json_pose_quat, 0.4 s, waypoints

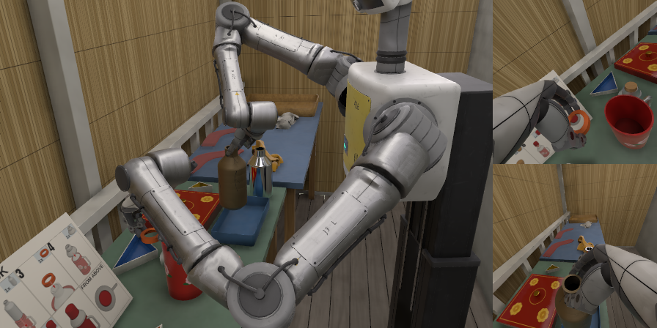R 443 -261 319, 59 -21 -78, -34 -94 0, 34, tips 14 24 134, 26 74 135, 7 75 135, -11 47 61. L 628 108 252, -5 -9 -99, -91 42 1, 45, tips 13 -18 134, 26 -79 135, 8 -79 136, -11 -47 60. Base. Camera 366 926 773, 3 -92 -39, -100 -1 -4
{"right": {"position": [0.443, -0.261, 0.319], "rotation": [0.057, 0.929, -0.165, 0.325], "gripper": 0.034, "thumb": [0.014, 0.024, 0.134], "index": [0.026, 0.074, 0.135], "middle": [0.007, 0.075, 0.135], "ring": [-0.011, 0.047, 0.061]}, "left": {"position": [0.628, 0.108, 0.252], "rotation": [0.045, 0.538, -0.841, 0.026], "gripper": 0.045, "thumb": [0.013, -0.018, 0.134], "index": [0.026, -0.079, 0.135], "middle": [0.008, -0.079, 0.136], "ring": [-0.011, -0.047, 0.060]}, "base": [0.000, 0.000, 0.000]}

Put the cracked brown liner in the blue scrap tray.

{"right": {"position": [0.434, -0.279, 0.276], "rotation": [0.083, 0.915, -0.233, 0.319], "gripper": 0.020, "thumb": [0.017, 0.058, 0.123], "index": [0.024, 0.056, 0.129], "middle": [0.006, 0.059, 0.129]}, "left": {"position": [0.628, 0.109, 0.252], "gripper": 0.030, "thumb": [0.011, -0.031, 0.132], "index": [0.025, -0.072, 0.134], "middle": [0.007, -0.073, 0.134]}}
